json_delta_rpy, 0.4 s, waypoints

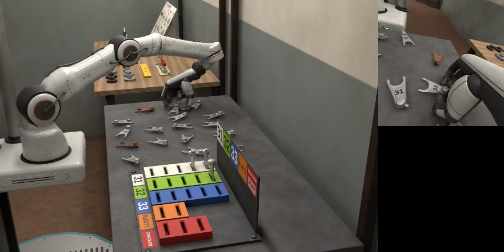R 570 307 -3, -14 -21 -97, -85 52 1, 8, tips 25 45 154, 25 85 156, 9 63 90, -14 58 80, -31 59 73. Base. Camera 290 -1461 665, 17 91 -38, 98 -20 -2

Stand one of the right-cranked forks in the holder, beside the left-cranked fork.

{"arm": {"position": {"x": 0.5, "y": -5.3, "z": 13.4}, "rotation": {"roll": 0.7, "pitch": -0.7, "yaw": 0.0}, "grip": 0.00, "thumb": {"thumb_x": 0.0, "thumb_y": 4.5, "thumb_z": -1.2}, "index": {"index_x": 0.6, "index_y": -5.3, "index_z": -2.3}, "middle": {"middle_x": 0.0, "middle_y": 0.9, "middle_z": -1.7}, "ring": {"ring_x": 0.0, "ring_y": 2.0, "ring_z": -0.7}, "little": {"little_x": 0.0, "little_y": 1.0, "little_z": -0.8}}, "base": {"forward": 0.0, "left": -0.1, "turn_left": 0.0}}
